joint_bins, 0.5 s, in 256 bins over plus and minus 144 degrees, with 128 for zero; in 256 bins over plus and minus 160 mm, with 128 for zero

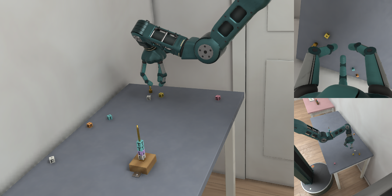R joints -12 33 76 -40 -102 -106, 562 35 103, -1 1 -100, -29 96 1, 34, tips 0 -25 153, 22 13 153, -22 13 153. Torso joints 717. Camera -310 957 644, 64 -63 -43, -73 -67 -12

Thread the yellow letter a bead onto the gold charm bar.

133 135 104 129 139 141 58 128 128 128 128 128 128 128 128 128 128
